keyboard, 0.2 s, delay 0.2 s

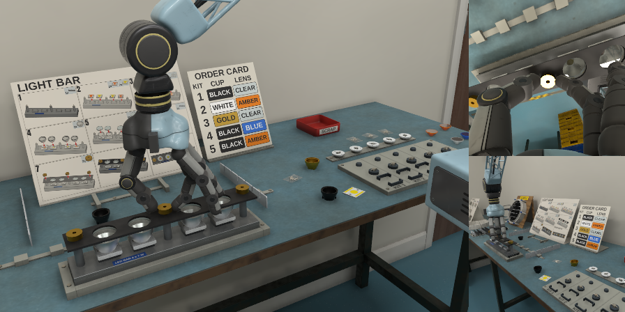R -146 397 742, -1 100 0, 100 1 9, 23, tips 0 -23 175, 30 103 173, 0 24 179, -30 94 176. Base. Camera 1308, -2 39 92, 100 4 0

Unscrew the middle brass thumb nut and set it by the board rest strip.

> k1 e19 z12 thumb 0 -5 0 index 0 10 -7 middle 0 5 0 ring 0 11 -6
